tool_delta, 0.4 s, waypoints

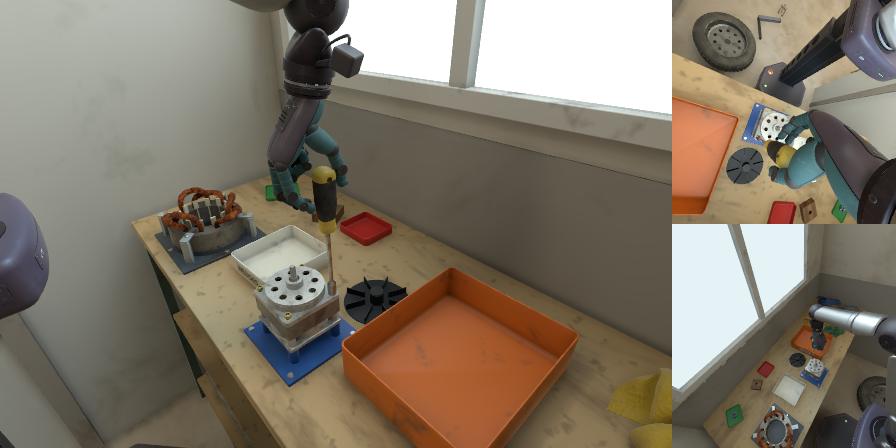R -31 239 493, 39 89 22, -83 44 -33, 44, tips 15 17 125, 24 76 126, 7 76 125, -10 40 66, -22 39 59. Base. Camera 1360, -3 51 86, 100 5 0

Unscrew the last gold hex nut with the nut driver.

R499501501504508519501t500500500i500501500r500500500l500500500 B500500500
